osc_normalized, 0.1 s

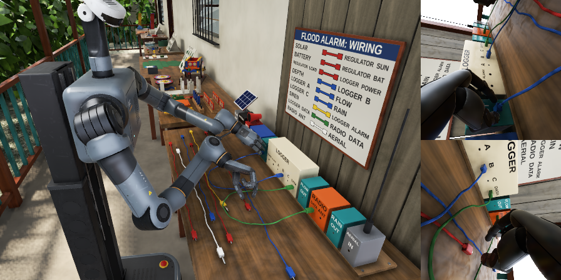R 512 -131 879, 7 -67 -73, 98 -10 19, 12, tips 16 27 124, 25 66 125, 6 44 75, -13 40 67. L 637 171 887, 66 16 -74, -37 92 -13, 7, tips 16 -30 123, 25 -62 125, 6 -45 63, -14 -42 57. Base. Camera 290 -891 1499, 10 89 -45, 99 -12 -1

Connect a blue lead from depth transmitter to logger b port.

[0.000, 0.000, 0.000, 0.000, 0.000, 0.000, 0.75, 0.000, 0.000, 0.000, 0.000, 0.000, 0.000, 0.000, 0.000, 0.000, 0.000, 0.000, 0.000, -0.045, 0.021, 0.056, 0.000, -0.001, 0.028, 0.75, 0.000, 0.000, 0.000, 0.000, 0.000, 0.000, 0.000, 0.004, 0.015, 0.000, 0.004, 0.012, 0.000, 0.000, 0.000]
